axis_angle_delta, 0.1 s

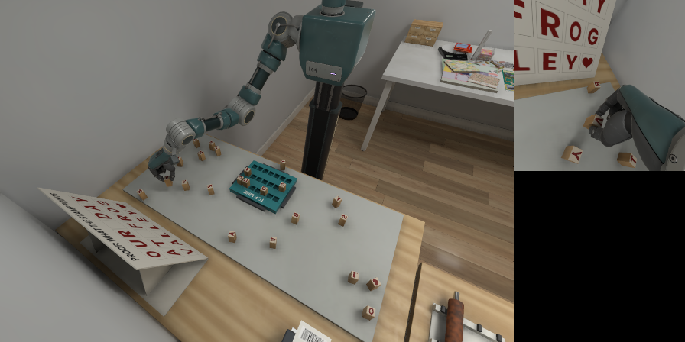R 644 -354 901, 1 0 -100, 62 -78 1, 8, tips 15 28 124, 16 58 126, 7 44 69, -10 40 61, -21 40 55. Base. Camera 949 267 1572, -56 -38 -74, -52 85 -4

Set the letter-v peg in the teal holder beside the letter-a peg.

position: -4.1 3.8 3.3; rotation: 0.01 0.01 1.00 22.5; gripper: 0.0; thumb: 0.2 1.2 -0.3; index: 0.2 -1.3 -0.4; middle: 0.0 0.0 -0.2; ring: 0.0 0.0 -0.2; little: 0.0 0.0 -0.2
base: 0.0 0.0 0.0
